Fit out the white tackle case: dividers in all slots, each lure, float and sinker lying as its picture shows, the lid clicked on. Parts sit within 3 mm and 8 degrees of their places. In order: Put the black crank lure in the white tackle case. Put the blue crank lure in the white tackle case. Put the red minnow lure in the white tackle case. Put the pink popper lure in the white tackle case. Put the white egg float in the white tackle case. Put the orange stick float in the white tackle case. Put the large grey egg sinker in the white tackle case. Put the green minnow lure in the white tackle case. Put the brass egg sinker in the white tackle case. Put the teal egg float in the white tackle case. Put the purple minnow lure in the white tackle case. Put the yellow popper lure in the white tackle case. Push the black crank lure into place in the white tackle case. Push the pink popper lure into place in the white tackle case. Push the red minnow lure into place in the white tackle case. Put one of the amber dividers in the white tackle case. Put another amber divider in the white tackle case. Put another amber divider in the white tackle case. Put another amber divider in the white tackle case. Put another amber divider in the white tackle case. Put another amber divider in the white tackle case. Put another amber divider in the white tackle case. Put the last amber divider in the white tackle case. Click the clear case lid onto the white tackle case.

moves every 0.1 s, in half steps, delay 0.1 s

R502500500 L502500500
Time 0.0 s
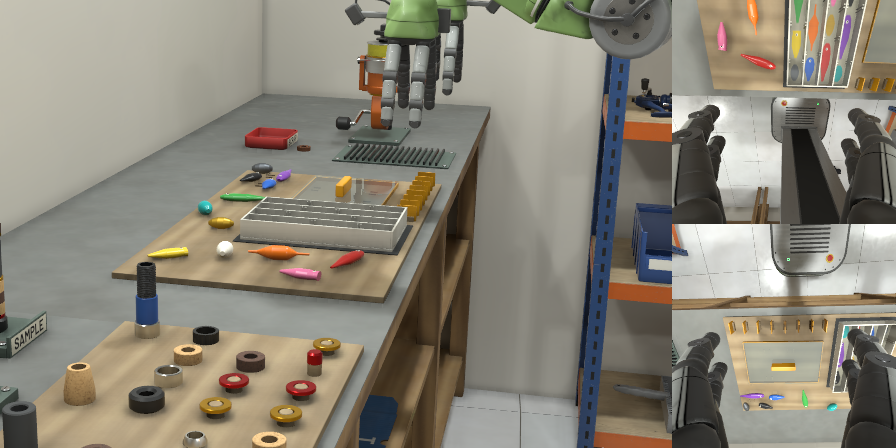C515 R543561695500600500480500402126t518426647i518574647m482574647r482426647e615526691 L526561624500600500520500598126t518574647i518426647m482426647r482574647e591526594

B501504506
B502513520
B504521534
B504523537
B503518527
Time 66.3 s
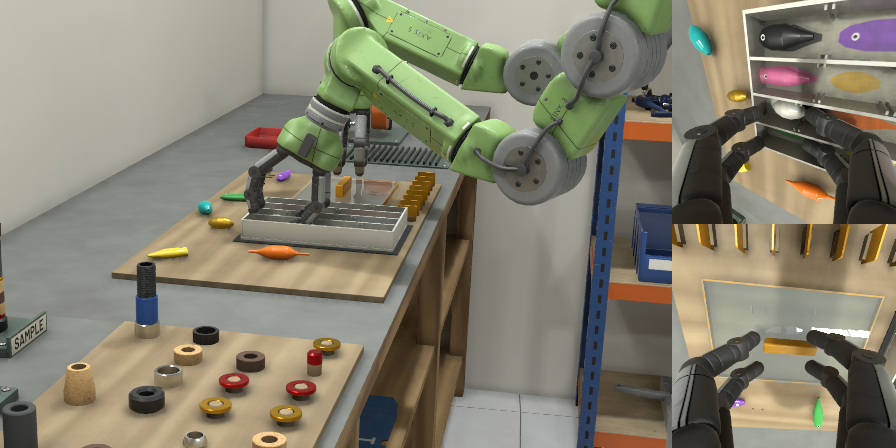C515 R508598706500600500490500401047t518469646i518531647m482531647r482469647e580556687 L479604644455589503587545481042t518529647i518471647m482471647r482529647e567574601

L490498500
L498496500
L504482499
L507466497
L505460497
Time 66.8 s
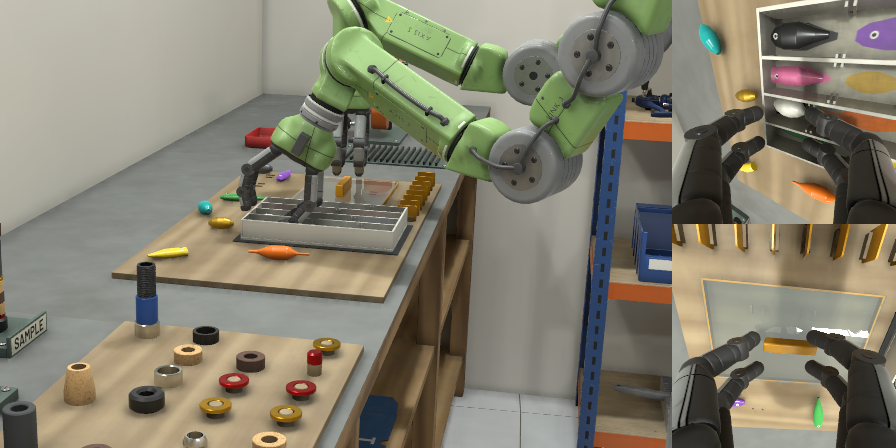C515 R508598706500600500490500401047t518469646i518531647m482531647r482469647e580556687 L478600644454589503587546481042t518529647i518471647m482471647r482529647e566573602

L502462498
L500474500
hold
L502498498
hold
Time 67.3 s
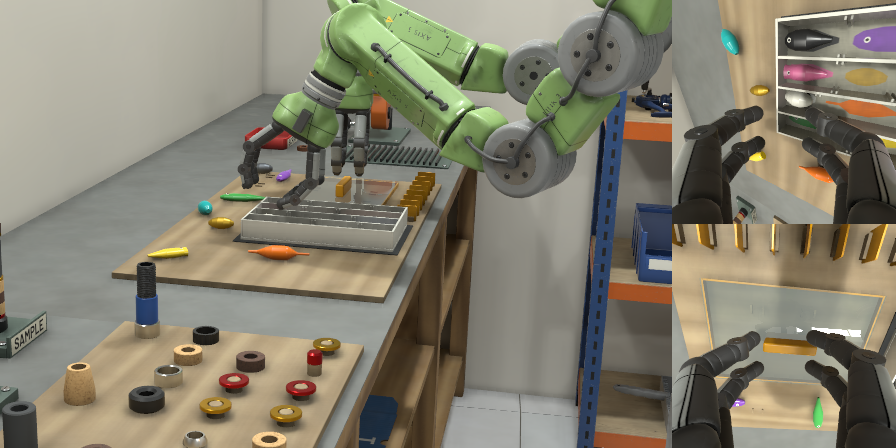C515 R508598706500600500490500401047t518469646i518531647m482531647r482469647e580556687 L478595644454589503587545481042t518529647i518471647m482471647r482529647e564572603

L503498497500500498500t500503500i500498500m500497500r500503500
L503494484500500492500t500508500i500492500m500492500r500508500
L505494466499496484500t500513500i500487500m500487500r500513500
L508500444502494472500t500516500i500483500m500483500r500517500
L509508428503492460500t500517500i500482500m500482500r500518500
L511512421503492456500t500512500i500487500m500487500r500513500
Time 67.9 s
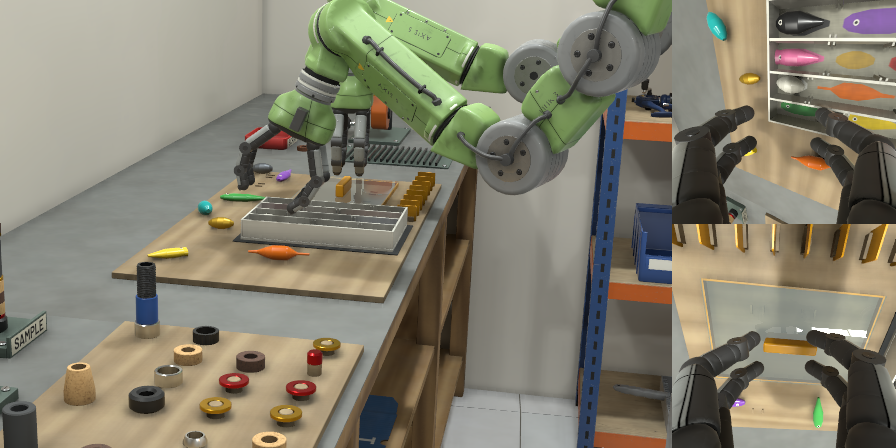C515 R508598706500600500490500401047t518469646i518531647m482531647r482469647e580556687 L480595636469595503594531484074t518545647i518456647m482456647r482544647e558570600

L510512422503490456500
L509508439503492466500
L507506459503496478500
L505504478503498488500
hold
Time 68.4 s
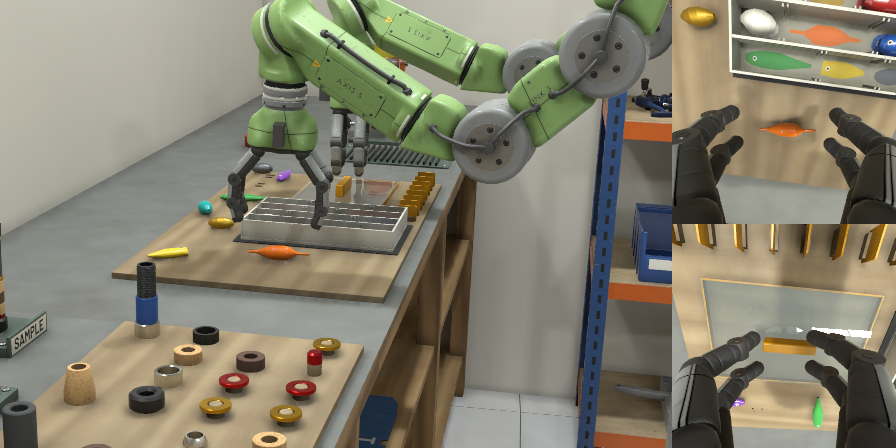C515 R508598706500600500490500401047t518469646i518531647m482531647r482469647e580556687 L483598620500600507600501491093t518554647i518446647m482446647r482554647e551565595

L502498498
L502498498498500500500
hold
hold
L504516499
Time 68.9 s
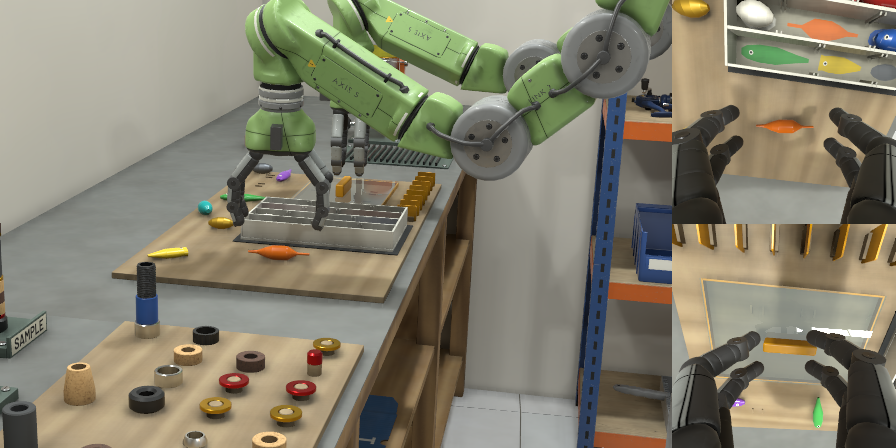C515 R508598706500600500490500401047t518469646i518531647m482531647r482469647e580556687 L483598620500600506600500491093t518554647i518446647m482446647r482554647e551565595

L504534499e511508496
L502538498
L502536498
L502528498
L502518500
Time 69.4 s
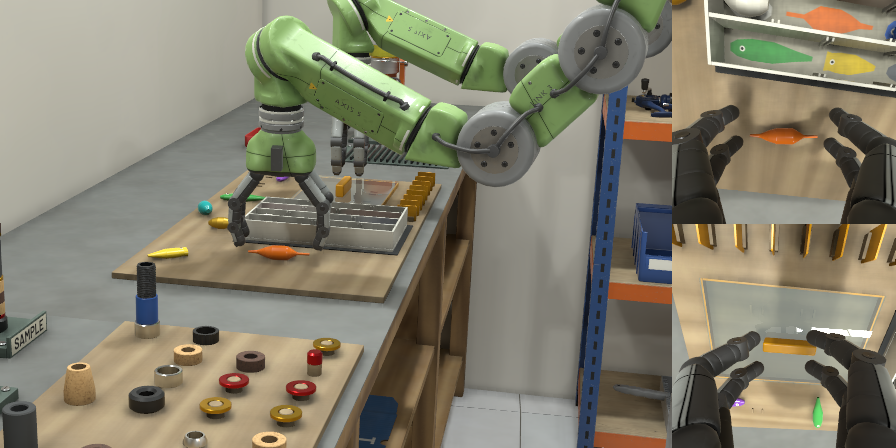C515 R508598706500600500490500401047t518469646i518531647m482531647r482469647e580555687 L483607620501600506600500491093t518554647i518446647m482446647r482554647e554567594

L502508500
L502502498
hold
hold
Lt500493500i500504500m500504500r500496500
hold
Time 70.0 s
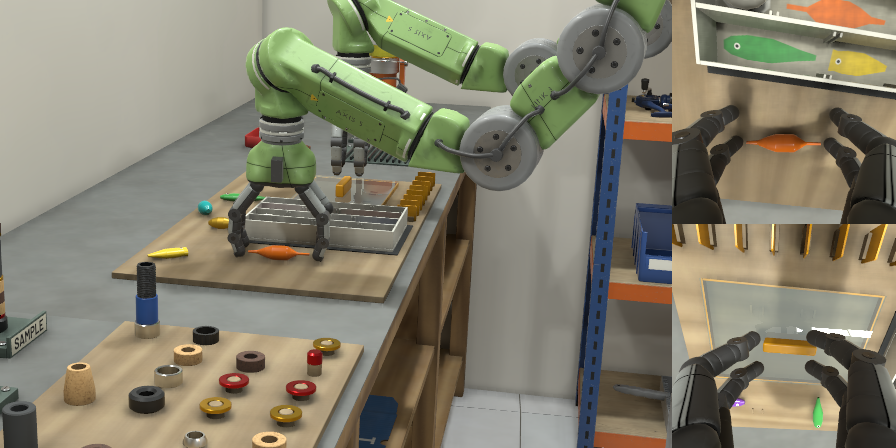C515 R508598706500600500490500401047t518469646i518531647m482531647r482469647e580555687 L483609620500600506600500491090t518552647i518447647m482447647r482553647e554568594

Li500504500m500504500r500496500
Lt500499500i500504500m500504500r500496500
hold
Lt500499500
Lt500501500i500503500m500503500r500497500
Li500502500
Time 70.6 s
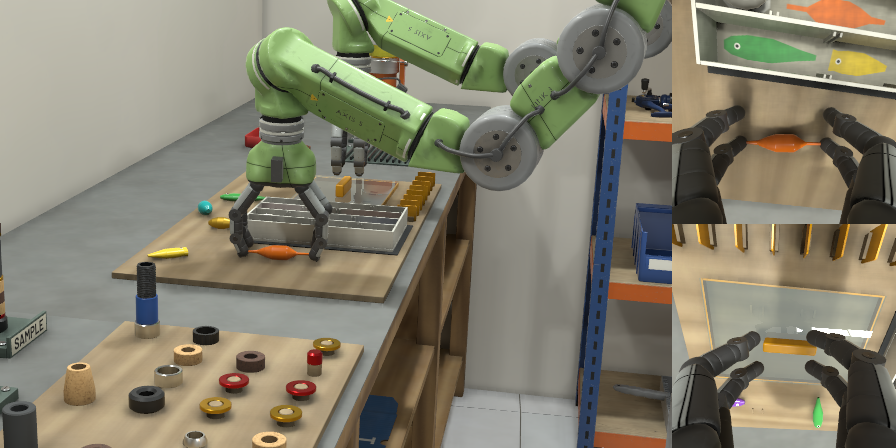C515 R508598706500600500490500401047t518469646i518531647m482531647r482469647e580555687 L483609620500600506600500491079t518549647i518454647m482451647r482549647e554568594

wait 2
L502492498
L502480498
L502462498
L502442500500502500500
L505442505500524500500
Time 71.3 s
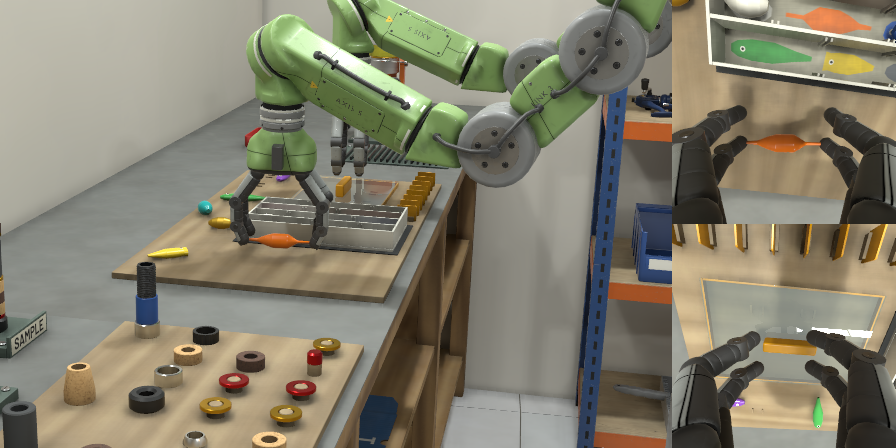C515 R508598706500600500490500401047t518469646i518531647m482531647r482469647e580555687 L483601620500600506600500490079t518549647i518454647m482451647r482549647e553565595

L510462512500558500500
L513484517498582498500
L514494519498592498500
L514500521500594500500
L514502521502596500500
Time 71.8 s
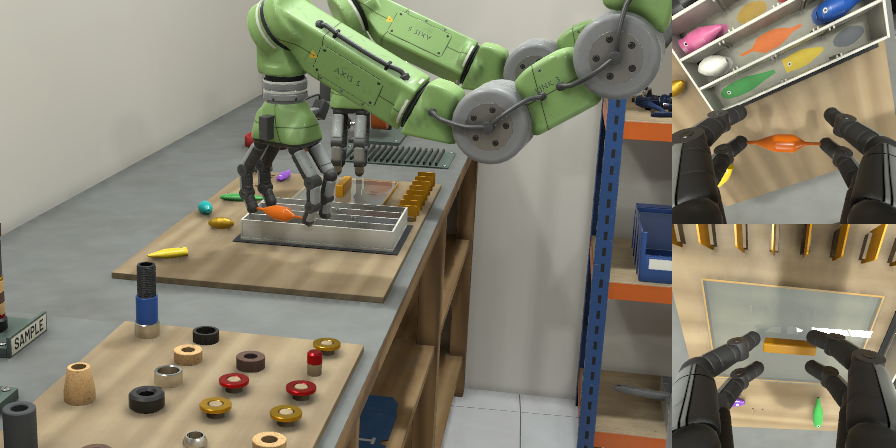C515 R508598706500600500490500401047t518469646i518531647m482531647r482469647e580555687 L487597625505600504561500421079t518549647i518454647m482451647r482549647e552559597

L516502520500596500500
L516500520500596500500
L516500522500596500500
L514500519500594500500
L514502519500594500500
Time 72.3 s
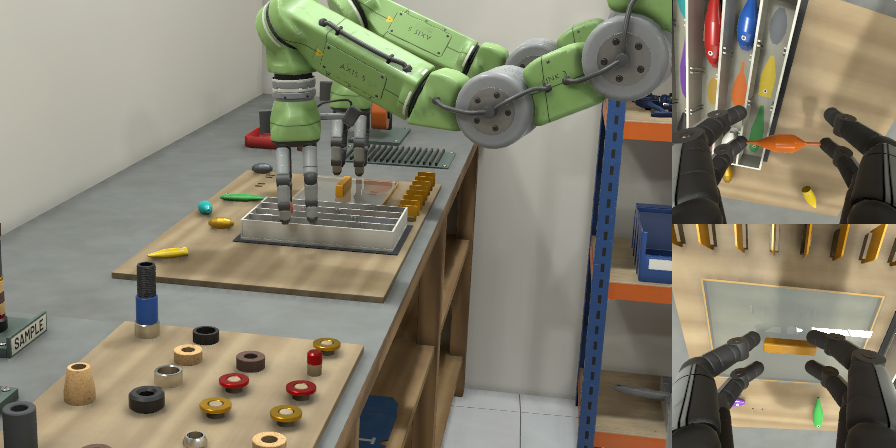C515 R508598706500600500490500401047t518469646i518531647m482531647r482469647e580555687 L490597631506600498475500403079t518549647i518454647m482451647r482549647e554555600

L514502519500596500500
L516502520500596500500
L516500520502594500500
L516500520500594500500
L514500519500594500500
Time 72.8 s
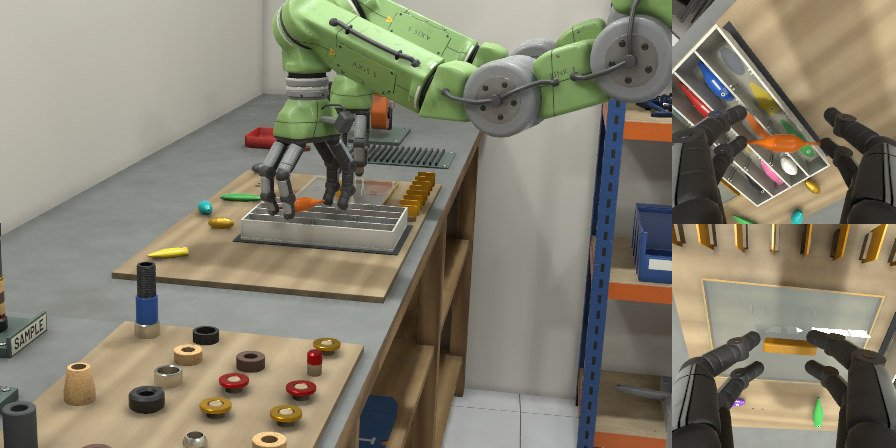C515 R508598706500600500490500401047t518469646i518531647m482531647r482469647e580555687 L493598636503600495413500451079t518549647i518454647m482451647r482549647e557552603

L514502519500588500500
L513502517500578500500
L512500513500562500500
L507498508502544500500
L505500503502528500500
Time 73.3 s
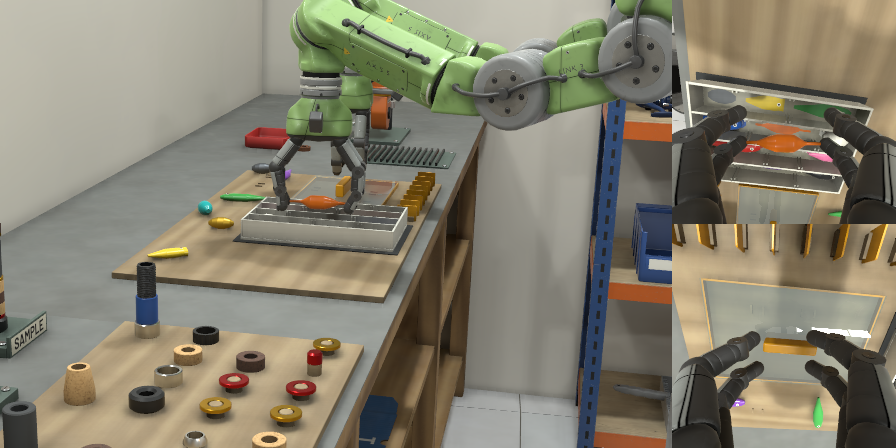C515 R508598706500600500490500401047t518469646i518531647m482531647r482469647e580555687 L496598640499600494402500518079t518549647i518454647m482451647r482549647e560551604

hold
hold
hold
L502510500500500500500
L502524500
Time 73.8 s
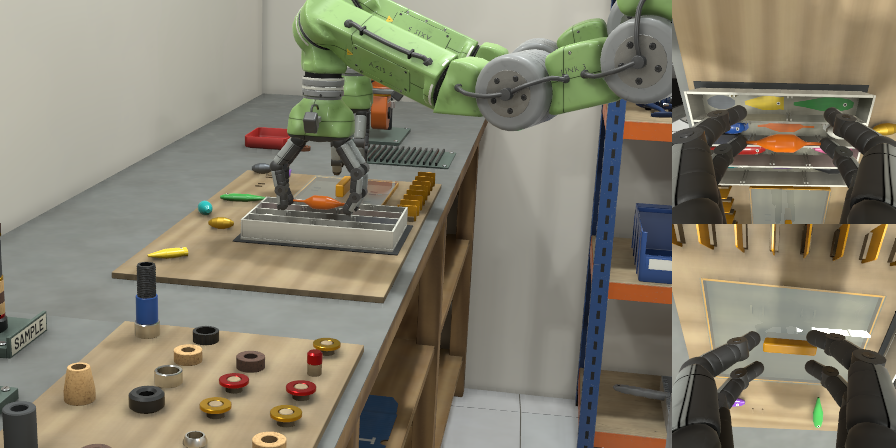C515 R508598706500600500490500401047t518469646i518531647m482531647r482469647e580555687 L496599641499600494402500521079t518549647i518454647m482451647r482549647e561551603

L502526500
L500522498
L500520498
L502516498
hold
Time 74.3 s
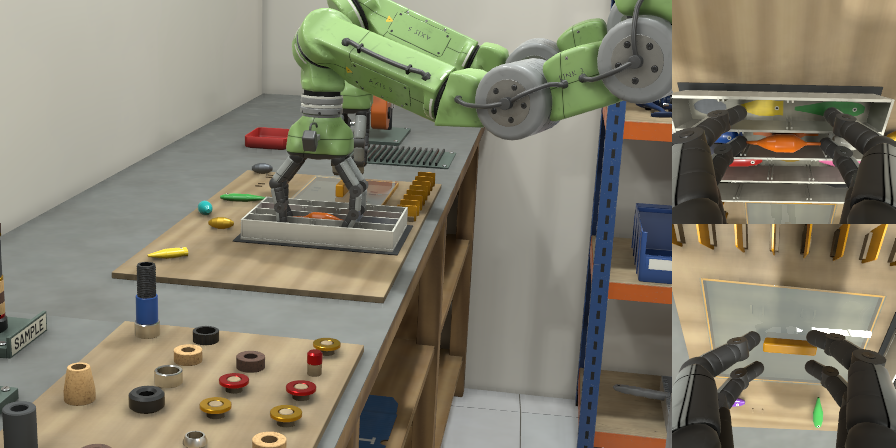C515 R508598706500600500490500401047t518469646i518531647m482531647r482469647e580555687 L496606641499600494402500521079t518549647i518454647m482451647r482549647e561554603

hold
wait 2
Lt500502500i500498500m500500501r500499500
Lt500503500i500495500m500497500r500502500
Lt500503500i500494500m500497500r500503500
Lr500503500
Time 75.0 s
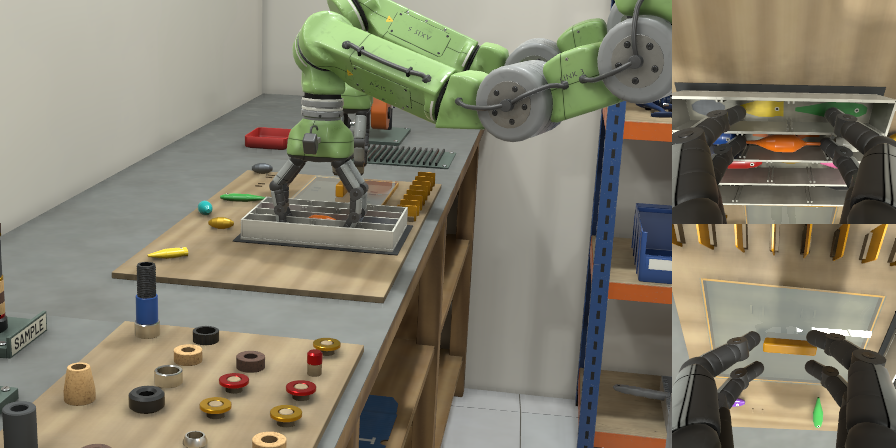C515 R508598706500600500490500401047t518469646i518531647m482531647r482469647e580555687 L496606641499600494402500521084t518551647i518451647m482449647r482550647e561554603

hold
L500492498
L500480498
L502470498
L502462498
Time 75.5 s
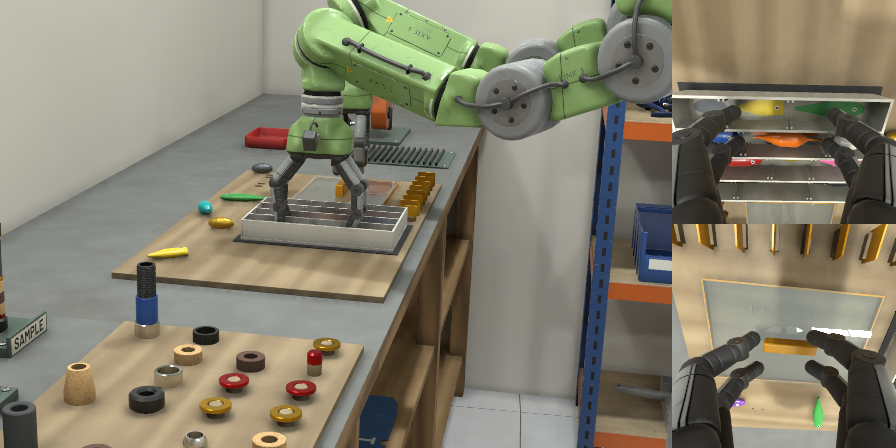C515 R508598706500600500490500401047t518469646i518531647m482531647r482469647e580555687 L496603641499600494402500521088t518552647i518448647m482448647r482552647e561553603

L502468498
hold
hold
hold
R492498510500510500500 L495498485500488500500t500495500i500502500m500502500r500498500
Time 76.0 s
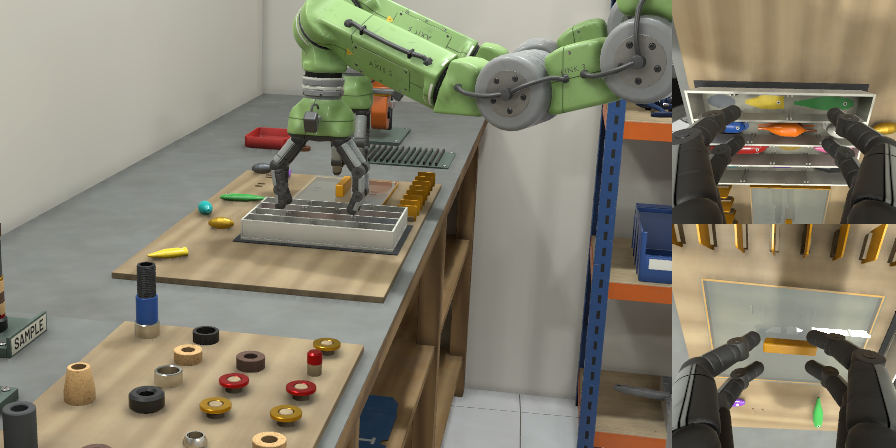C515 R508598706500600500490500401047t518469646i518531647m482531647r482469647e580555687 L496598641499600494402500521088t518552647i518448647m482448647r482552647e560551604

R481498522500522500500 L490498469500474500500t500490500i500508500m500508500r500492500
R469500538500536502500 L484498450502458500500t500489500i500511500m500511500r500488500
R458500552502548502500 L478498432502444500500t500502500i500501500m500501500r500499500
R447498566502562502500 L473500416502430500500t500502500i500501500m500501500r500499500
R437498576501572504500 L470500403502418500500t500505500i500502500m500502500r500498500
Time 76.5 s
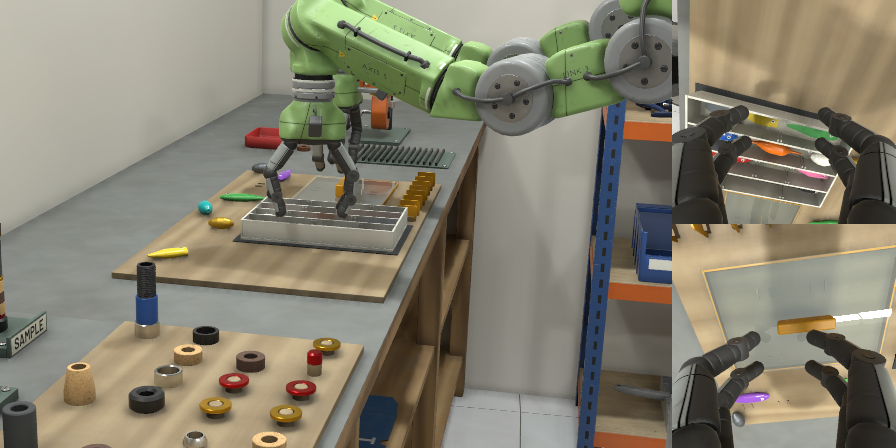C515 R499598716499600500459500409047t518469646i518531647m482531647r482469647e569555693 L492598628501600495401500484075t518545647i518455647m482455647r482545647e559553598

R433498584503578505500 L467498397504412501500t500498500i500504500m500504500r500495500
R431498585503580505500 L465498394502412502500t500496500i500505500m500505500r500495500
R431496585505578505500 L465498396502414502500
R435496582505576503500 L468496401502414502500t500496500
R444496572503566503500 L472496412500424502500t500498499i500504499m500503499r500496499
